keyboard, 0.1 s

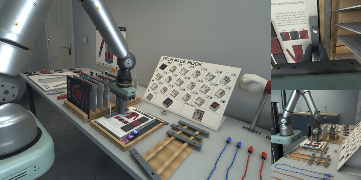R -43 310 607, -7 100 5, -74 -8 67, 19. Camera 349, 3 33 95, 100 -8 0

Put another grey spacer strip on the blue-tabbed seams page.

> z10
